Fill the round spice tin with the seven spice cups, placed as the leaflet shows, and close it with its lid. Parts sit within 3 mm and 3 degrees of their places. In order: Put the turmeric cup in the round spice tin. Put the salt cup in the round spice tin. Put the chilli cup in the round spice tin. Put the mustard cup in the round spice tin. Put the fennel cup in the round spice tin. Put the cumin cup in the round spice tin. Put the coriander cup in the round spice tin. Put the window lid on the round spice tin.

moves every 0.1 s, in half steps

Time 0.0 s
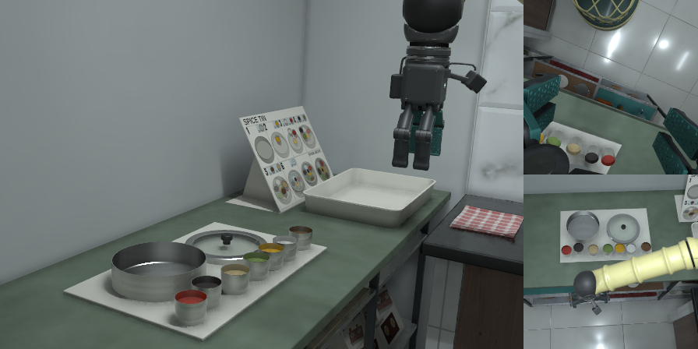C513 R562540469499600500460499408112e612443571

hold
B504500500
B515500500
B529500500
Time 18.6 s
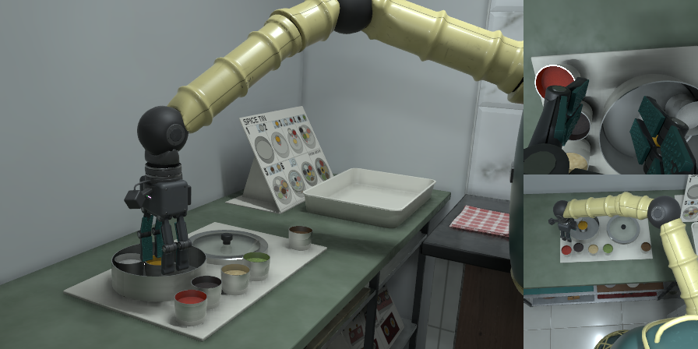C513 R461594494500600500433500574063e544479559

R543502445498464499500e500490486
R542502446498464499500
R540502450500466500500
R534506458500470500500
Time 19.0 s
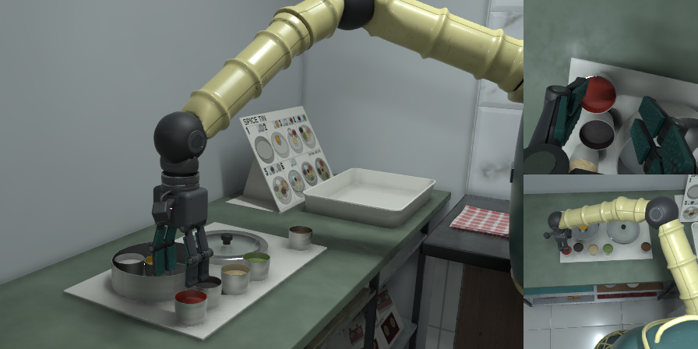C513 R470595483500600500415500553063e544477556

R525510471498476499500
R513510485498484499500
R506506495
hold
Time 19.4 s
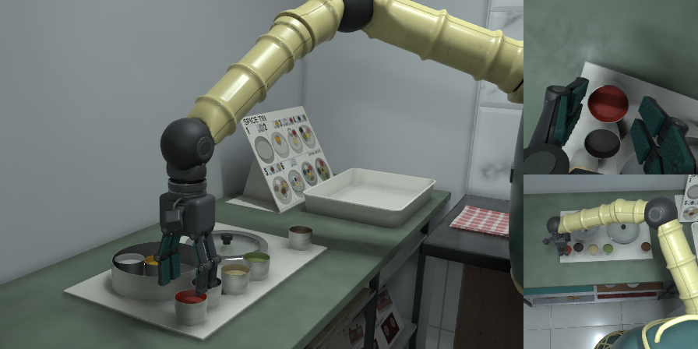C513 R472597480500600500411500545063e544478555

hold
hold
R498518499500500500504
R499536497
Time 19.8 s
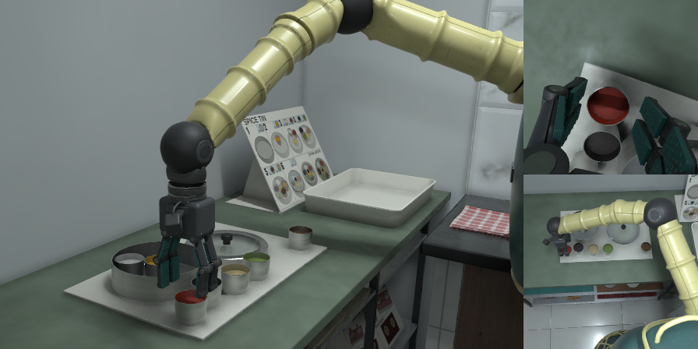C513 R472599480500600500411500545067e543479555

R501536496
R499524497
R500510500
R502502501
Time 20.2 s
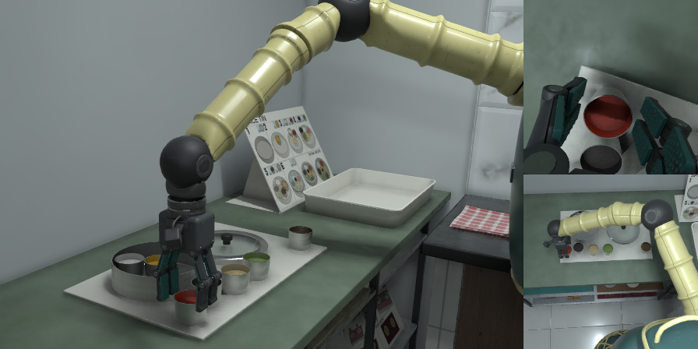C513 R472604479500600500411500545067e542483554

hold
hold
R500500500500500500483
hold
hold
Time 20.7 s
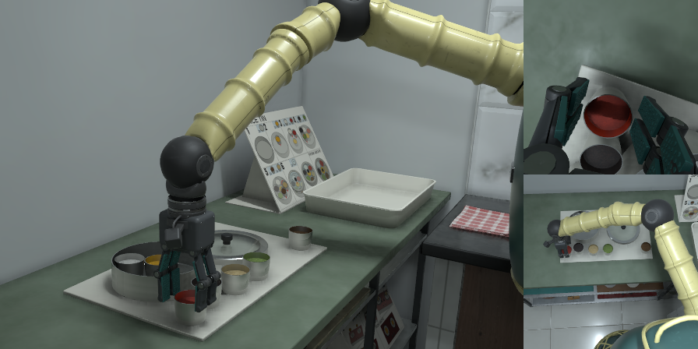C513 R472604479500600500411500545057e542483554

hold
R500496500
R500474500500492500500
R502448501500484500504e512470508
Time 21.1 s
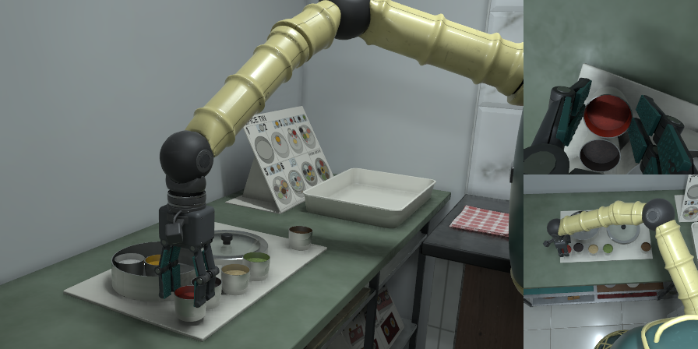C513 R472600480500600500409500541057e542482555

R501424503500474500500e517460514
R496414512500466500500
R479436541500464500500
R465468568501464498500
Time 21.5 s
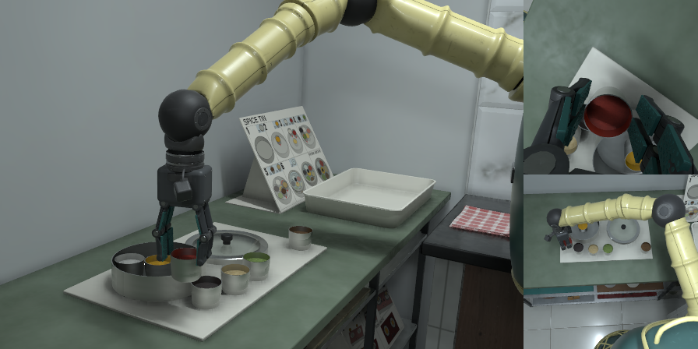C513 R469585486500600500401500517057e546475561

R457492582499464497500
R455500586498462499500
R456500584500462500500e504526547
R458500585502464501500e506522541
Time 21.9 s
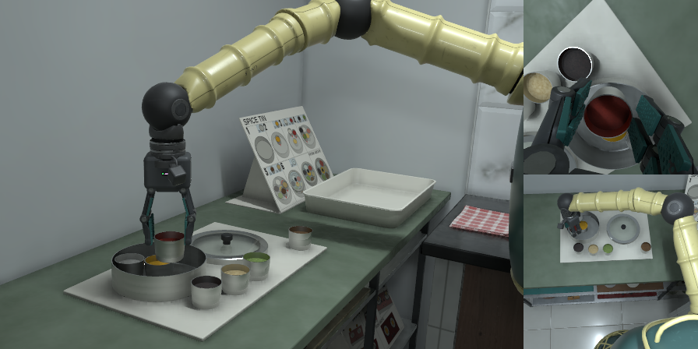C513 R459584505501600500401501488057e547482573

R457502587501464503500e505528542
R455504586500462500500e505532538
R455504586500462500500
R460510579500464500500
